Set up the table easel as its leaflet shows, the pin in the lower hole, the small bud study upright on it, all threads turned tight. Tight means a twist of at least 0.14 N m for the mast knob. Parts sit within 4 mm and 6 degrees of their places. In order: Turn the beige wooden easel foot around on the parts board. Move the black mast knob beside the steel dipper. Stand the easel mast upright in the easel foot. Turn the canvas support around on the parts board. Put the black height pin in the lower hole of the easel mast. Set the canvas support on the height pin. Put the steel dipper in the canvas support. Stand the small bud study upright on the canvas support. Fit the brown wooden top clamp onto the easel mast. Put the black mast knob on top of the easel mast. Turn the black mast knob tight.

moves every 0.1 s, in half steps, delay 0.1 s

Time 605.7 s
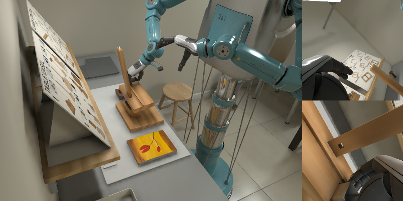C537 R484677531491593536410508457035t515520624i521570625m505571625e510590587 L521603459450582529571557459096t515512623i521394624m504394625e625594406

hold
Rt501512498i499493499m500496499
R498500500496500498500t500504500i500498500m500499500
Rt500499500i500501500m500501500
R500496502496500498500t500499500i500501500m500501500
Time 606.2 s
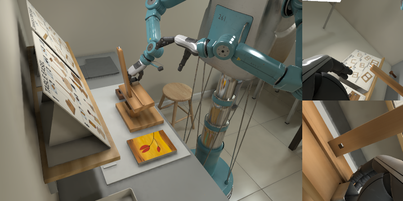C537 R483677531491593535410508456035t515520624i521570626m504571626e510590588 L521603459450582529571557459096t515512623i521394624m504394625e625594406

R504480502498500500500t500498500i500502500m500502500
R508462503502500502500t500498500i500502500m500502500
R521452508504500502500t500495500i500507500m500506500
R537450515506500501500t500490500i500511500m500511500e496478522
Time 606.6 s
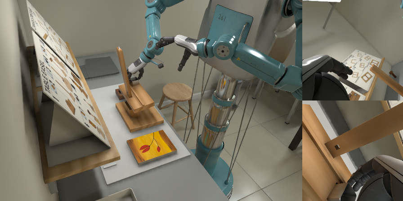C537 R484673532492594534410508456040t515518625i521573626m504573626e509588590 L521603459450582529571557459096t515512623i521394624m504394625e625594406

R544460520t500487500i500515500m500515500e498480522
R542472520
R527488513
hold
